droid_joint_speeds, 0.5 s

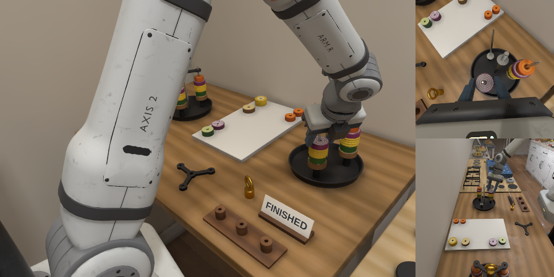R joints 0 24 113 46 39 79, 582 102 980, 21 45 -87, 91 -41 0, 43. Torso joints 500. Base. Camera 72 -319 1393, 39 76 -52, 85 -52 -11

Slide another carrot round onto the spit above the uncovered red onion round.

[0.01, -0.06, -0.01, -0.06, 0.05, 0.07, 0.52, 0.000, 0.000, 0.000, 0.000]
